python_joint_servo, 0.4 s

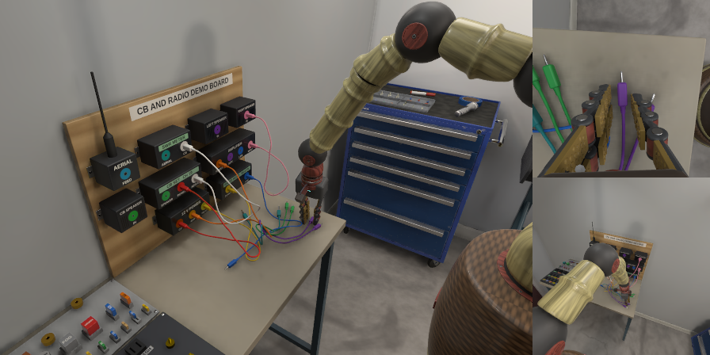R joints 2 33 35 82 -24 27 97, 637 -76 24, 6 -19 -98, -98 -21 -2, 23. Torso joints 328. Camera 158 736 743, 55 -66 -52, -77 -64 1
arm.servo_j([0.043, 0.582, 0.616, 1.433, -0.414, 0.469, 1.686])
arm.gripper.move(0.023)
torso.move(0.328)

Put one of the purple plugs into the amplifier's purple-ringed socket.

arm.servo_j([0.043, 0.585, 0.616, 1.430, -0.415, 0.469, 1.687])
arm.gripper.move(0.000)
